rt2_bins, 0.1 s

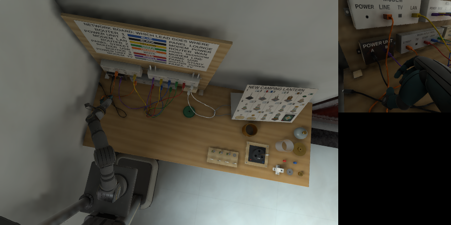R 592 192 89, 56 44 -71, 62 -79 0, 14, tips 14 21 90, 14 58 92, 5 36 62. Base. Camera 323 -265 1356, 19 2 -98, 18 -98 1

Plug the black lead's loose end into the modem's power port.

0 131 131 125 128 128 128 212 128 128 128 128 128 128 128 128 128 128 128 128
